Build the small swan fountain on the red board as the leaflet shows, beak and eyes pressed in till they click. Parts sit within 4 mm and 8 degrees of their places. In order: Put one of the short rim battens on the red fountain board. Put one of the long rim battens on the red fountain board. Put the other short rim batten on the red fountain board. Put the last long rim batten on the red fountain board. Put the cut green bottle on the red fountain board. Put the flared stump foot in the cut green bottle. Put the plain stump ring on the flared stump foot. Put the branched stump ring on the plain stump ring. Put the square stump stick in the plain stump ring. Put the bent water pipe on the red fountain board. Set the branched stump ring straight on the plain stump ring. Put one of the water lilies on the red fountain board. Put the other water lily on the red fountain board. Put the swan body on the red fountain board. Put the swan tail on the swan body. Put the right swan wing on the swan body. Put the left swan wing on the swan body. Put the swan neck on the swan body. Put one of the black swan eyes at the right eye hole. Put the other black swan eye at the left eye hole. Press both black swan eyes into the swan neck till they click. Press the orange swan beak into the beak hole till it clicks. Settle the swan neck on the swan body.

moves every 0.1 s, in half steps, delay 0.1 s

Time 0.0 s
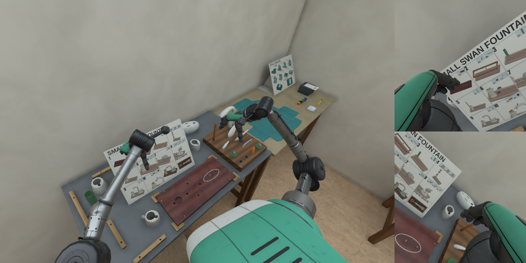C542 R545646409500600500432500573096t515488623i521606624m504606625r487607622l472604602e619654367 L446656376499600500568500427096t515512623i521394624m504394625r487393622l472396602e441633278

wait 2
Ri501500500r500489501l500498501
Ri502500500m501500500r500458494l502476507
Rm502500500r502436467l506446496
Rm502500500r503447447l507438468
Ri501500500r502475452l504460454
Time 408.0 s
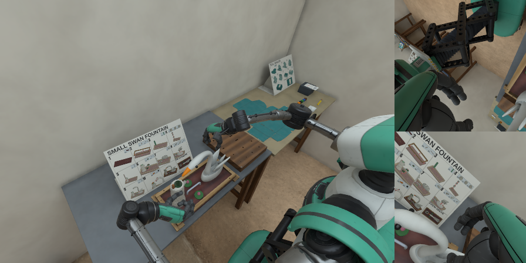C542 R525653399501600501433500574038t515520624i524573625m507573625r490540566l478539560e615625417 L496666338546524586427455552031t515476625i523430626m506430625r490459566l478461560e518639256

R579478520500500498500
R554484515
R524494505
hold
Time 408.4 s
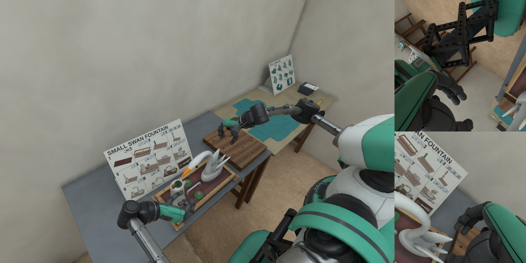C542 R540649403501600501433500574038t515520624i524573625m507573625r490540566l478539560e627624425 L496666338546525586427455552031t515476625i523430626m506430625r490459566l478461560e519639256

hold
hold
hold
hold
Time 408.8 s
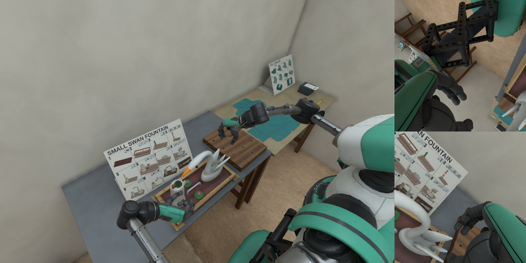C542 R540649402502600501433501574038t515520624i524573625m507573625r490540566l478539560e627624426 L496666338546525586427455552031t515476625i523430626m506430625r490459566l478461560e518639256

hold
hold
hold
hold
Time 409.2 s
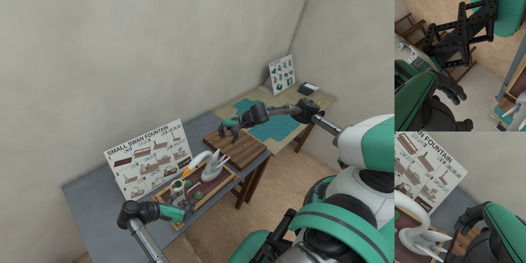C542 R540649402502600501433501574038t515520624i524573625m507573625r490540566l478539560e627624425 L496666338546525586427455552031t515476625i523430626m506430625r490459566l478461560e518639256

hold
hold
hold
hold
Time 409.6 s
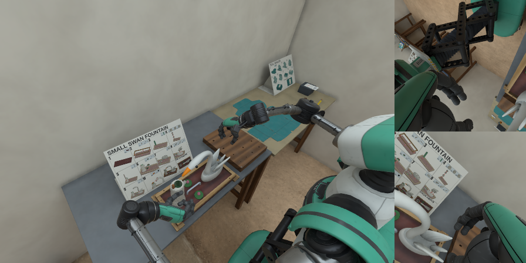C542 R540649402502600501433501574038t515520624i524573625m507573625r490540566l478539560e627624426 L496666338546525586427455552031t515476625i523430626m506430625r490459566l478461560e518639256

done
